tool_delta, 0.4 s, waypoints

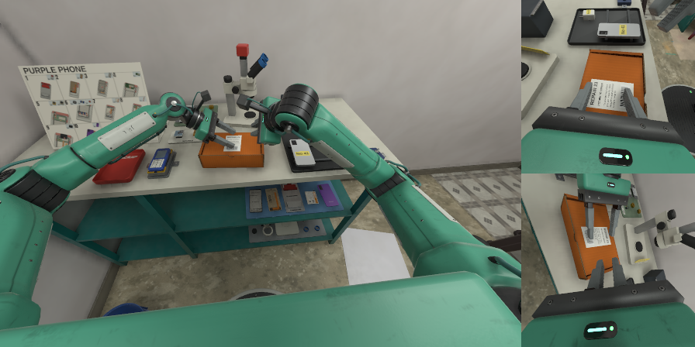R -17 307 459, -43 65 63, 7 -67 74, 16. L -107 386 524, 77 63 12, 2 16 -99, 59. Base. Camera 470, 0 74 67, 100 0 0

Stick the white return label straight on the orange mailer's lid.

R494509488502495504500 L497507501500499500501 B500500500
